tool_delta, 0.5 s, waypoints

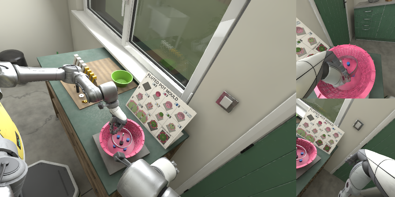R 135 534 172, 0 100 0, 79 0 62, 104, tips 9 -10 133, 25 112 135, 6 113 135, -11 113 131. L -27 742 456, -26 92 -30, -96 -20 20, 0, tips 18 -46 134, 18 -58 135, 7 -48 68, -11 -47 60. Base. Camera 867, 15 70 70, 98 -22 0

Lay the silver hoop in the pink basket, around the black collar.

R499500500m500500500 L494496517501500500500t500484494i503518492m500500499r500500499
